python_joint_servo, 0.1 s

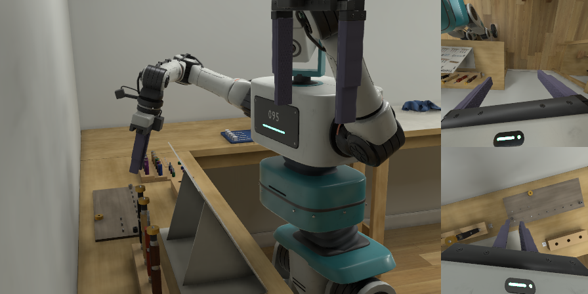R joints 124 66 -110 125 92 -92 -88, 407 -313 204, 22 -15 -96, -57 -82 0, 26. L joints 150 4 112 46 29 115 128, 383 485 508, 0 0 -100, 0 100 0, 128. Torso joints 389. Base. Camera 770 1033 635, -41 -87 -27, -90 43 -2
right.servo_j([2.172, 1.149, -1.925, 2.190, 1.609, -1.604, -1.544])
right.gripper.move(0.026)
left.servo_j([2.614, 0.075, 1.963, 0.800, 0.506, 2.002, 2.236])
left.gripper.move(0.128)
torso.move(0.389)
base.move(0.000, 0.000, 0.000)

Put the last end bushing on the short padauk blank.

right.servo_j([2.150, 1.312, -1.946, 2.205, 1.525, -1.625, -1.616])
left.servo_j([2.615, 0.074, 1.962, 0.801, 0.506, 2.001, 2.235])
